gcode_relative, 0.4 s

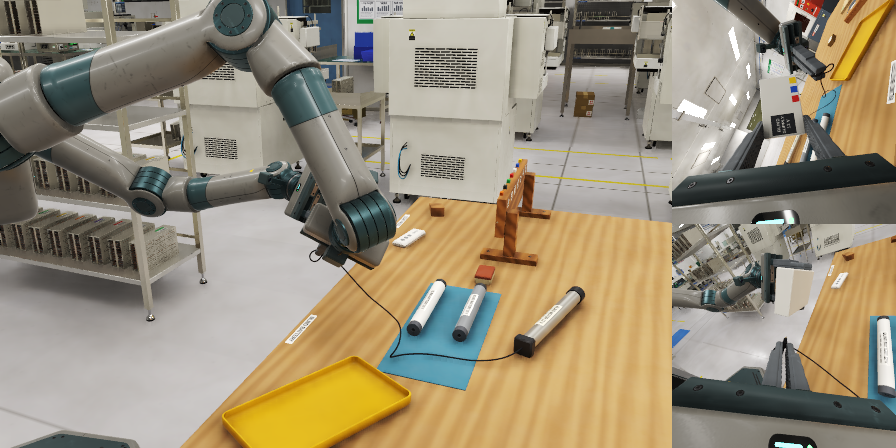R 532 -484 149, 25 82 -51, 70 -52 -49, 7. L 645 -397 179, 7 -100 -2, -54 -2 -84, 69. Camera 5 -1340 569, 51 79 -34, 84 -55 -2

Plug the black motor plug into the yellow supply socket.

T1 G91 G1 X5.1 Y15.0 Z2.1 A0.2 B-1.0 C0.9 S0.4
T2 G91 G1 X-4.0 Y-1.8 Z-4.3 A-1.4 B-0.6 C-1.0 S59.5
